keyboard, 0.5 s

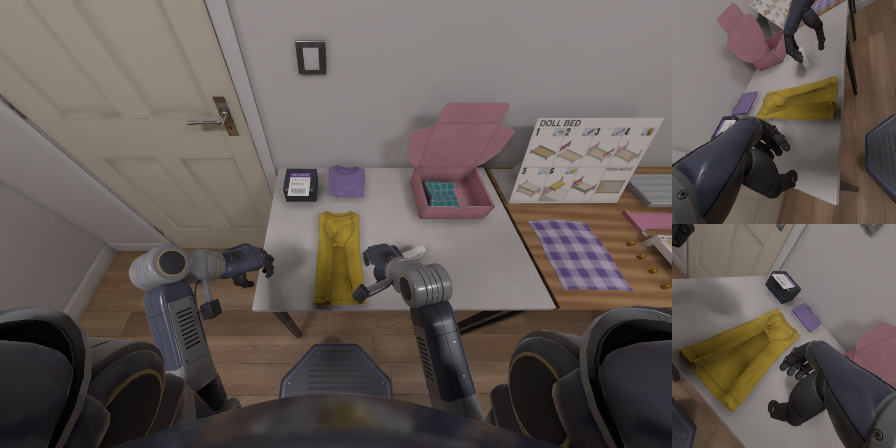R 102 590 240, 0 100 1, -30 -1 95, 48, tips 15 15 124, 21 78 126, 4 78 125, -13 78 122, -27 81 110. L -199 574 218, 0 100 0, -77 0 -64, 30, tips 15 -24 124, 21 -69 125, 4 -70 125, -13 -69 121, -28 -72 110. Base. Head 0 56. Camera 1486, 0 83 56, 100 0 0

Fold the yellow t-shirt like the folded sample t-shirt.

R> a45 f25 s12 i1 e9 x1
